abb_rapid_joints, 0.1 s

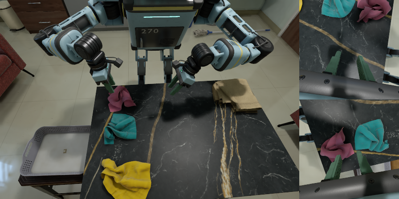R joints 96 56 -55 118 -90 98 -32, 457 -241 936, 4 20 -98, 100 0 5, 38. L joints 100 37 -74 120 -103 70 -10, 448 35 893, 11 -50 -86, -99 -4 -11, 41. Torso joints 376. Base. Camera 918 -103 1471, -58 4 -81, 6 100 1
T_ROB_R: MoveAbsJ [96.2,55.7,-55.5,118.1,-90.5,97.9,-31.5], vmax, fine, tool0;
T_ROB_R: g_MoveTo 37.6;
T_ROB_L: MoveAbsJ [99.9,37.3,-74.2,119.6,-102.7,70.1,-9.9], vmax, fine, tool0;
T_ROB_L: g_MoveTo 40.6;
Set_torso [376.1];
Set_base [0.0,0.0,0.0];

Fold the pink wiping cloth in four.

T_ROB_R: MoveAbsJ [94.7,59.4,-54.0,116.1,-88.3,96.8,-36.9], vmax, fine, tool0;
T_ROB_L: MoveAbsJ [96.0,34.0,-75.1,116.8,-105.3,62.6,-10.6], vmax, fine, tool0;
Set_base [0.0,0.1,0.0];
